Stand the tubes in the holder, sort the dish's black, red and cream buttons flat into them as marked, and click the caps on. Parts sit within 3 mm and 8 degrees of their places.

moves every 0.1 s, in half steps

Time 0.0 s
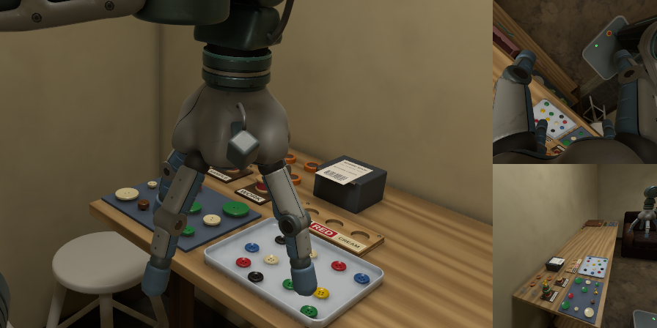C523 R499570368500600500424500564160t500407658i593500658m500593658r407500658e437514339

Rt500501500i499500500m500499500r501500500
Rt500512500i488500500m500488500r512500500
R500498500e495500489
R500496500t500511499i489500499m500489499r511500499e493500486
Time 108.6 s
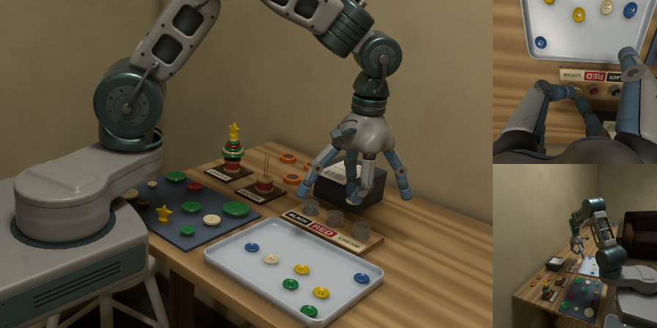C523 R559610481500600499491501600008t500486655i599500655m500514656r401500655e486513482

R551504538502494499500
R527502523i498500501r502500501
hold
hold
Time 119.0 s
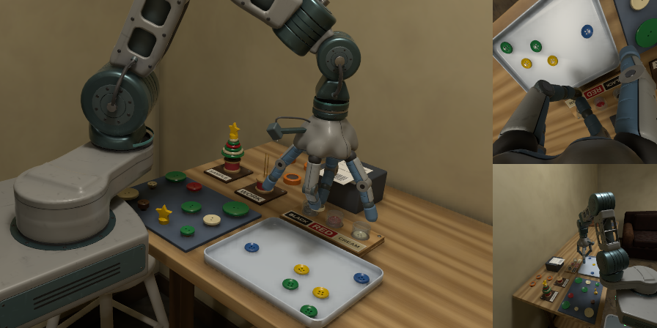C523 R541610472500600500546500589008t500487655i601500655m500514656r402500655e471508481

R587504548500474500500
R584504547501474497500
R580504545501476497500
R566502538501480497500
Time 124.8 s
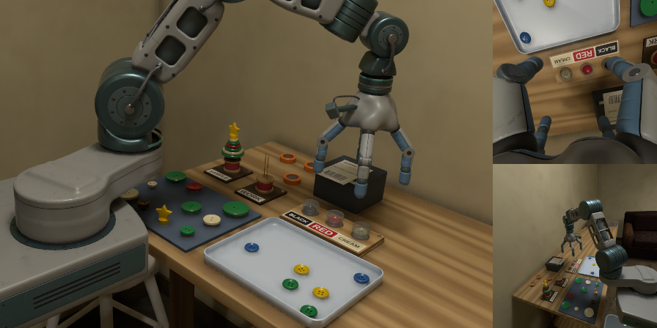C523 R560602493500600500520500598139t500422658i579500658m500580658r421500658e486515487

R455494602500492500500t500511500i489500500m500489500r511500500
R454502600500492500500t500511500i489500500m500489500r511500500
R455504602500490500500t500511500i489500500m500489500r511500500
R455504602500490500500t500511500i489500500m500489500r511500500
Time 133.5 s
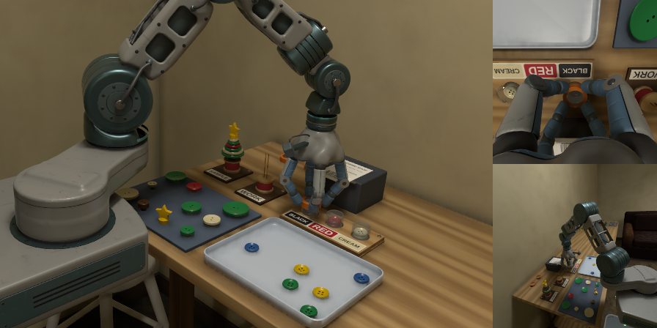C523 R542627506500600500498500600035t500474656i527500657m500528657r473500657e482517495

R497520502
R497522502
R497524502
R497524502
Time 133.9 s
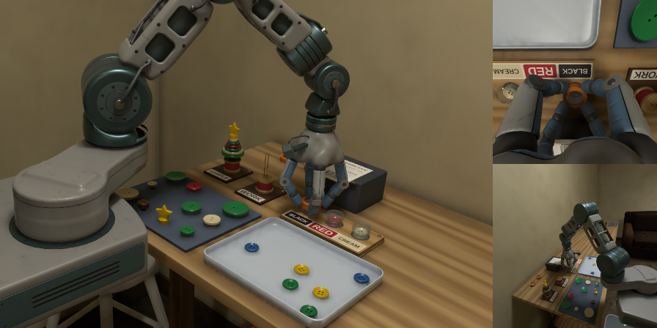C523 R542628506501600500498500600035t500474656i527500657m500527657r473500657e483517495

R497524502
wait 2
R497518502t500514493i478500489m500478489r522500489
R497512502t500499500i501500500m500499500r501500500
R497510502t500498500i502500500m500502500r498500500
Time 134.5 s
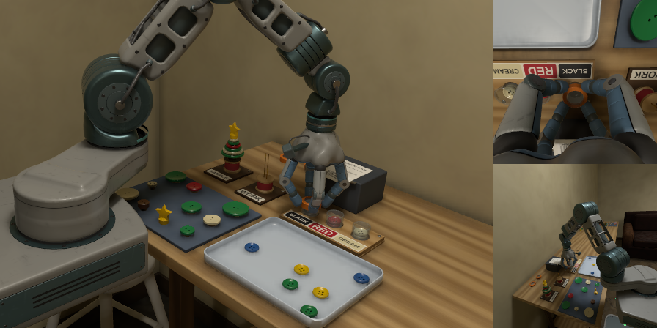C523 R542627506500600500498500600038t500472656i529500657m500529657r472500657e483517495

Rt500496500i504500500m500504500r496500500
Rt500494500i506500500m500506500r494500500
R497500502t500493501i506500500m500507500r493500500
R497476502t500496501m500504500r495500500
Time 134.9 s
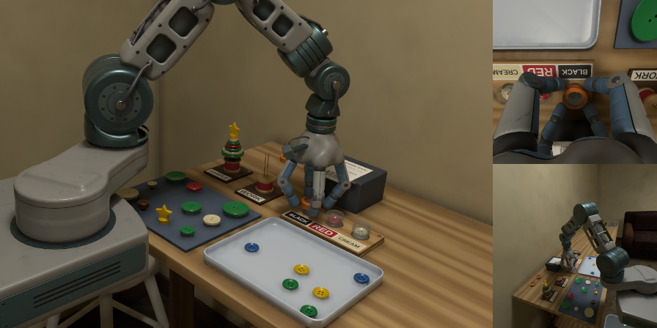C523 R542628506500600500498500600051t500465657i535500657m500535657r465500657e483517495

R499450506t500498501
R499428520
R495422539
R491436566
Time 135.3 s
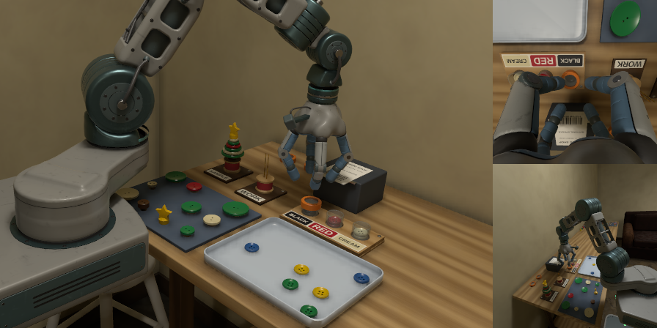C523 R541612511500600500498500600053t500464657i536500657m500536657r464500657e477513495

R491458588
R491482602
R491498606500502500500
R489504606
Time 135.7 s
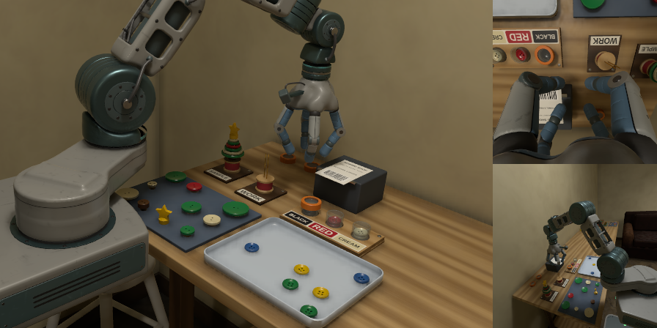C523 R539608531500600500499500600053t500464657i536500657m500536657r464500657e476515502

R489506606
R490504605
R491504606
R491504606
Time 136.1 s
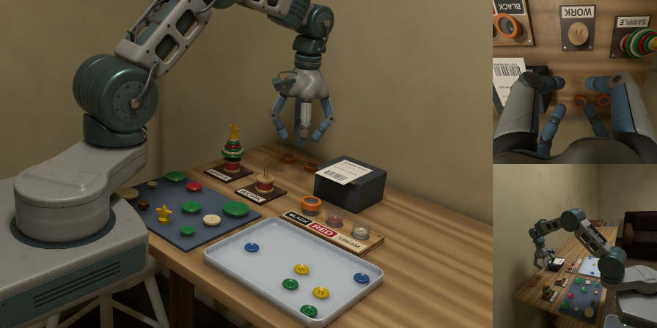C523 R537608553500600499499501600053t500464657i536500657m500536657r464500657e479522513

R490506605
R492512604
R493520601502502499500
R495540587
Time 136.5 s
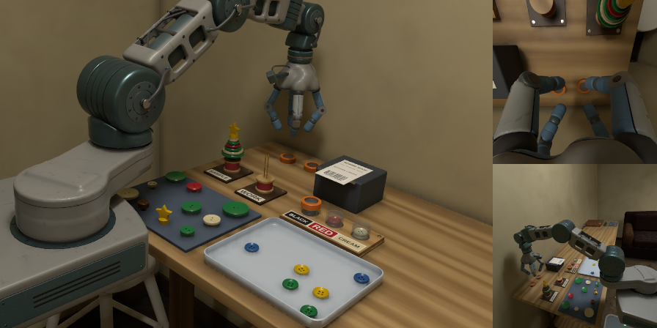C523 R535611574500600499500501600053t500464657i536500657m500536657r464500657e482535525

R498558569
R503562541
R505556518
R504534507e527506480
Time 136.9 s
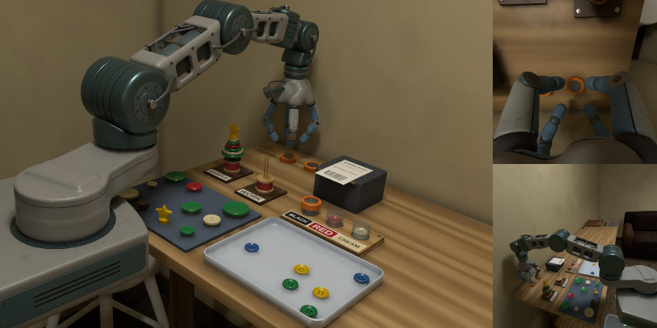C523 R535623581500600499500501600053t500464657i536500657m500536657r464500657e485546531

hold
hold
hold
hold
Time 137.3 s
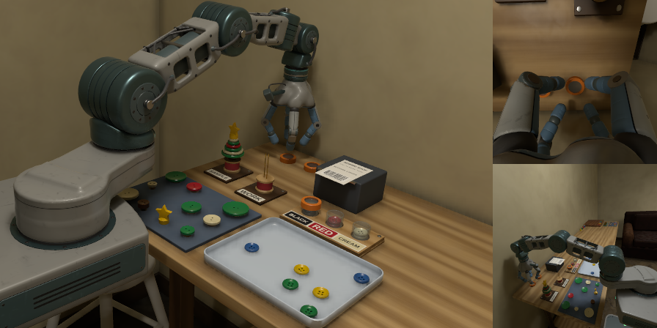C523 R535623581500600500500500600053t500464657i536500657m500536657r464500657e485548531

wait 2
R502502503
R503502505
hold
R502504503
hold
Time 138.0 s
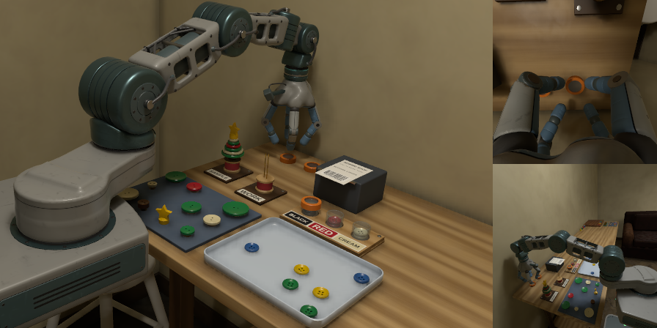C523 R535623581500600500500500600053t500464657i536500657m500536657r464500657e485548531

hold
R502530506
R502554506
R503560505
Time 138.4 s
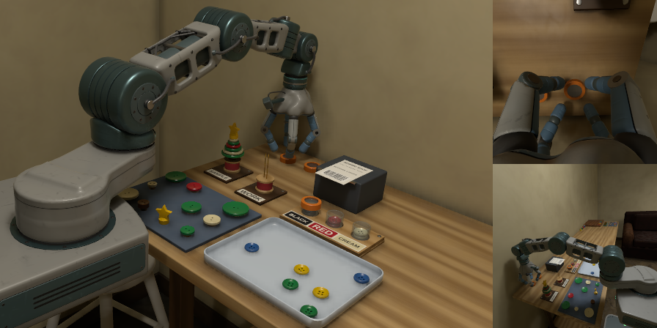C523 R535630581500600500500500600053t500464657i536500657m500536657r464500657e485550532

R502546503
R502526503
hold
hold
hold
